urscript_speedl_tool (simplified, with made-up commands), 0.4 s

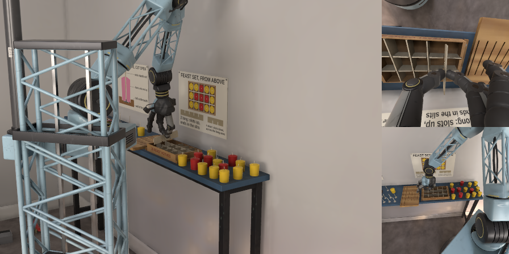R -116 522 2243, 6 98 17, -58 -10 81, 0, tips 0 -11 175, 30 95 176, 0 9 177, -30 95 176. Camera 609, 0 22 98, 100 0 0

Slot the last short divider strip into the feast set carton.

speedl(in_tool([0.007, -0.003, 0.021, 0.01, 0.03, 0.00]), a=5)
rq_move(255)
set_thumb([0.000, 0.000, 0.000])
set_index([0.000, 0.000, 0.000])
set_middle([0.000, 0.000, 0.000])
set_ring([0.000, 0.000, 0.000])
